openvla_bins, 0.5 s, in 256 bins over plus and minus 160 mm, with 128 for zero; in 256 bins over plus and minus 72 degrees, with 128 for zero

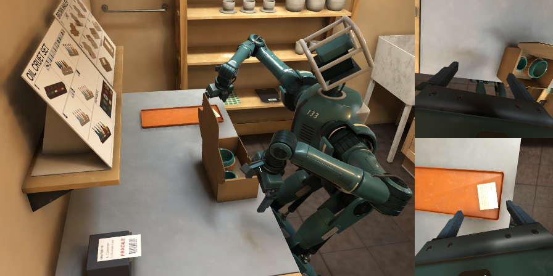R 32 -167 1662, -25 52 82, 87 -25 42, 96. L 142 158 1065, -24 67 70, -21 -74 64, 110. Base. Camera 1728, 3 -83 -55

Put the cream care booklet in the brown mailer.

127 126 137 127 131 130 223 128 128 128 128 128 128 254 128 128 128
